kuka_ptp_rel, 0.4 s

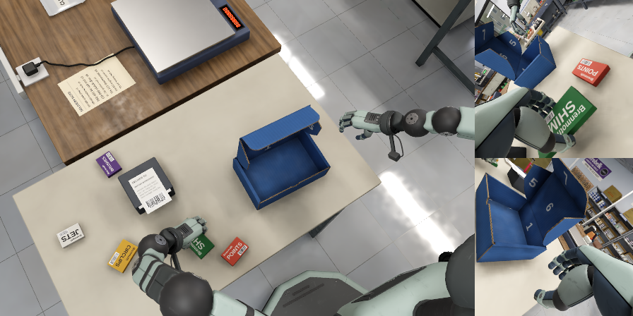R joints 134 57 32 117 18 3 -71, 512 -208 129, 14 10 -98, 79 58 18, 38, tips 12 14 104, 18 65 105, 3 65 105, -10 65 102. L joints 129 33 -17 96 -37 -33 -89, 455 317 49, 0 -1 -100, -31 95 -1, 47, tips 13 -10 105, 18 -70 106, 3 -70 105, -11 -71 102. Torso joints 744. Base. Camera 211 340 1210, 32 -19 -93, -45 -89 3

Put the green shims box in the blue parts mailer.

R: PTP_REL {A1 -0.06, A2 -0.04, A3 0.01, A4 0.04, A5 -0.03, A6 0.09, A7 0.01}
R: GRIP(38.0)
L: PTP_REL {A1 9.18, A2 -6.28, A3 4.86, A4 17.06, A5 8.96, A6 19.05, A7 13.16}
L: GRIP(32.7)
